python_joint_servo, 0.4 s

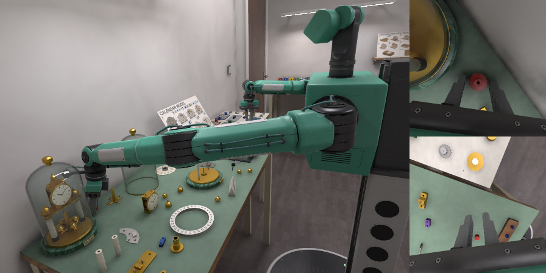R joints 60 77 -56 109 -95 96 -91, 500 -473 954, 0 0 -100, -86 -50 0, 18. L joints 87 30 -106 36 -88 69 -130, 830 452 865, 17 16 -97, 67 -74 -1, 42. Torso joints 606. Base. Camera 108 936 1383, 42 -84 -34, -90 -43 -7
right.servo_j([1.045, 1.352, -0.973, 1.907, -1.652, 1.680, -1.582])
right.gripper.move(0.018)
left.servo_j([1.523, 0.518, -1.852, 0.626, -1.537, 1.200, -2.261])
left.gripper.move(0.042)
torso.move(0.606)
base.move(0.000, 0.000, 0.000)

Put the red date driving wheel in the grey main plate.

left.servo_j([1.523, 0.522, -1.850, 0.633, -1.536, 1.197, -2.259])
left.gripper.move(0.007)
